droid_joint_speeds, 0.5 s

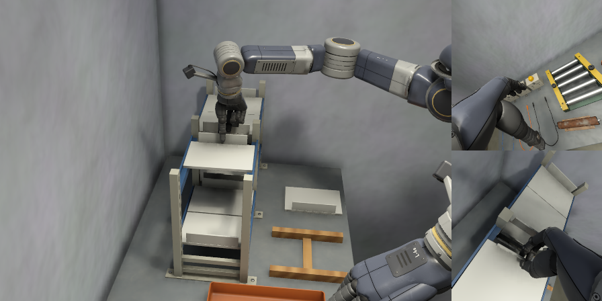R joints 41 92 -86 52 72 -101 110, 597 -382 1143, 7 33 -94, -17 -93 -34, 0, tips 15 41 124, 24 56 125, 6 57 124, -10 43 56, -22 41 51. L joints 80 86 -46 99 82 -98 14, 434 401 1309, 0 0 -100, -100 0 0, 96, tips 15 12 123, 21 -106 124, 4 -106 125, -13 -107 122, -28 -104 102. Torso joints 722. Base. Camera 636 831 1812, -3 -86 -51, -100 3 1

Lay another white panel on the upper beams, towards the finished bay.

[-0.01, 0.00, 0.00, -0.01, 0.00, 0.00, 0.00, 0.94, -0.005, -0.036, 0.012, 0.004, 0.023, 0.007, 0.001, 0.017, 0.006, 0.000, 0.000, 0.000, 0.000, 0.000, 0.000, 0.00, 0.00, 0.00, 0.00, 0.00, 0.00, 0.00, 0.00, 0.000, 0.000, 0.000, 0.000, 0.000, 0.000, 0.000, 0.000, 0.000, 0.000, 0.000, 0.000, 0.000, 0.000, 0.000, 0.000, 0.000, 0.000, 0.000]
